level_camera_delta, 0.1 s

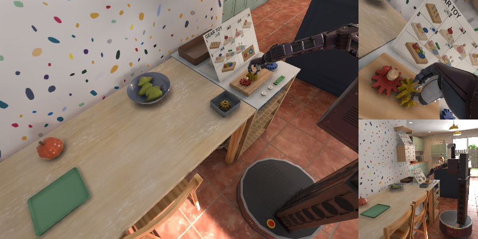R 361 737 845, -1 100 1, -55 -1 84, 17, tips 13 24 104, 20 53 105, 5 53 105, -9 36 47, -18 35 43. Base. Camera 809, -9 81 59, 99 11 0

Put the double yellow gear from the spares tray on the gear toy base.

R501501500500499500502t500498500i500503500m500503500r500500500l500500500 B500500500
